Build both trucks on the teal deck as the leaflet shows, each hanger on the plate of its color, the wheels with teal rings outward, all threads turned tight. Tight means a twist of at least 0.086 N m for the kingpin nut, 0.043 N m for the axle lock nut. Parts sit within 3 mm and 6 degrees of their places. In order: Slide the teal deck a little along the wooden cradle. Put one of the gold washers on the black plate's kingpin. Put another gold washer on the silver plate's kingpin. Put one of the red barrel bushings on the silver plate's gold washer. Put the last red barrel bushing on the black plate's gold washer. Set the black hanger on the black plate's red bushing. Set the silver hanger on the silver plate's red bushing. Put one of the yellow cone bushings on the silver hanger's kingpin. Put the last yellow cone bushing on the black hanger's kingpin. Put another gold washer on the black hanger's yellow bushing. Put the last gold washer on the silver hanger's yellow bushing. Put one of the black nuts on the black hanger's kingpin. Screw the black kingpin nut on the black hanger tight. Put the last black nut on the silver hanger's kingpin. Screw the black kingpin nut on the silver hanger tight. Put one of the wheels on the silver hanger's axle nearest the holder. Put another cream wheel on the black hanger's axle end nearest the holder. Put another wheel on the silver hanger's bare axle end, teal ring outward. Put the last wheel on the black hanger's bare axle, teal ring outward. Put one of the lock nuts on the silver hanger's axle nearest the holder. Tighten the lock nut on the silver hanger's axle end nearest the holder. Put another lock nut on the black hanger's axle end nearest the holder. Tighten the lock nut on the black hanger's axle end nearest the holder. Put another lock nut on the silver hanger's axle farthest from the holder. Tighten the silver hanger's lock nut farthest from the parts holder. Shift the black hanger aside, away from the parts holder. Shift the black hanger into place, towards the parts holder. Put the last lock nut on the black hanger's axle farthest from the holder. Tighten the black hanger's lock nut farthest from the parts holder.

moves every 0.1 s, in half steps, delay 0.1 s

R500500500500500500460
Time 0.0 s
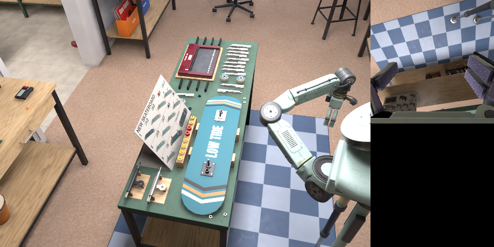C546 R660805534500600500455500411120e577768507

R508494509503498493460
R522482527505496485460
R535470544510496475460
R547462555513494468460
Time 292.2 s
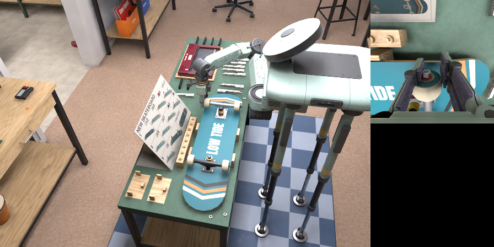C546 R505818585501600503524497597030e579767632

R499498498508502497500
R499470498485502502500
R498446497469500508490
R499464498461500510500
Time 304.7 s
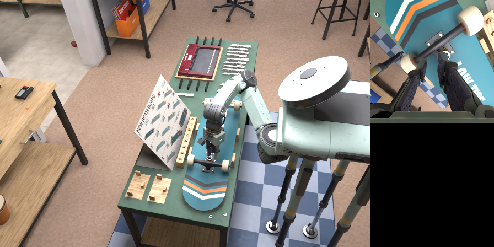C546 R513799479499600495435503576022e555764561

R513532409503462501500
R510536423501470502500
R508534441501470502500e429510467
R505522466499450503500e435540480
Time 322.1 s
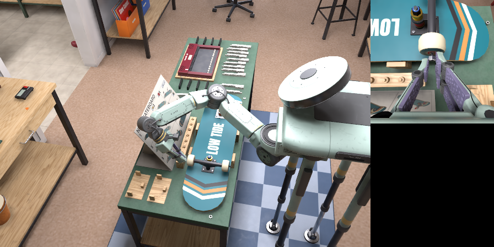C546 R476812487557581485474500403012e519769542

R500500500500500500508
hold
hold
hold
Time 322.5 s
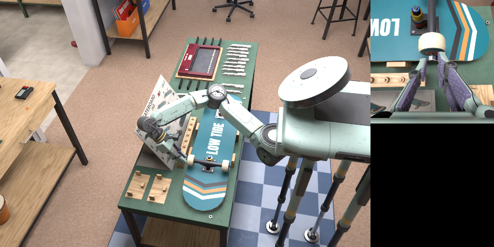C546 R476812487557581485474500403020e519769542

hold
R483488503
R466472514501500502518e491476478
R464458537505506508500e507450481
R476450560510510515500e531440497
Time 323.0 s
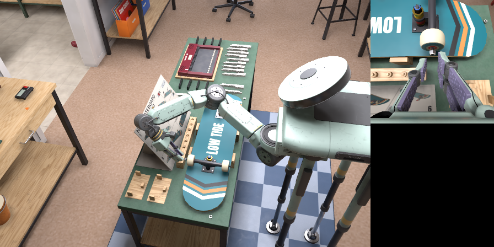C546 R472808489556581485474500404024e518767540

R495450581514516522500e558444520
R507456597517520527500e579448535
R513468603518520529500e586456538
R513478603517520527500e582480543
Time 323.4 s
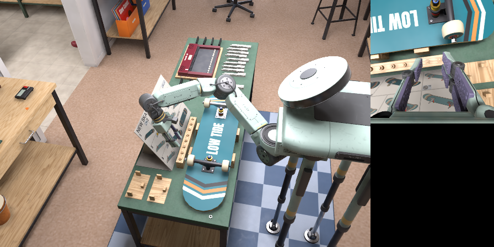C546 R471799507540591488461505408038e529755543

R511488592514518522500e564504542
R509496577513522518500e554504532
R504500540519550507500e528500515
R501500513525584498500e513492501
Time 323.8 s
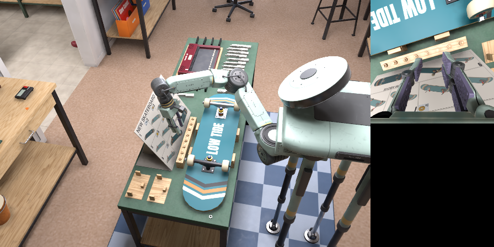C546 R473797524524597493446507416038e543753551

R500500500526602493500e499496498
R500500500525608491500e498502501
R500500500526610493500e497500499
R500502500526608493500e500500500
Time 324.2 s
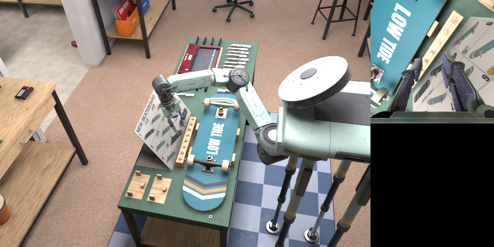C546 R473796525524597493405522477038e545753551

R499500498526606493500e498504501
R500500500525602494500e498502501
R500500500516564495500
hold
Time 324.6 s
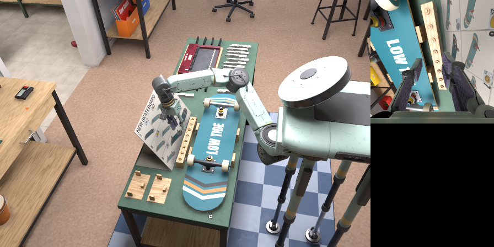C546 R473797525524597493416524549038e545753551

hold
R500500500500500500500
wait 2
B499503500
B497509500
B495516500
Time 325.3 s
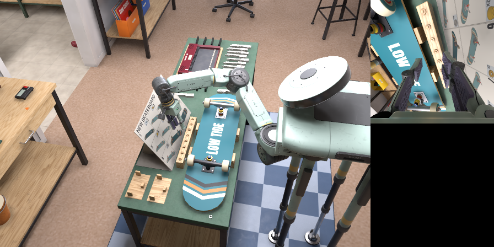C546 R473797525524597493418524553038e545752551

B494521500
B492527500
B491532499
B489536499
